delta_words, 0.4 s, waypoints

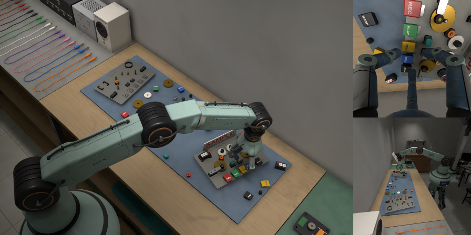R 277 1149 747, 1 100 0, -13 0 99, 47, tips 0 -31 147, 27 16 146, -27 16 146. Base. Camera 2085, 1 77 64, 100 -2 0

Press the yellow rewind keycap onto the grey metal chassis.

R right 1 down 1 near 1 tipaway 0 open 1t500500500i501500500m499500500 B433499499
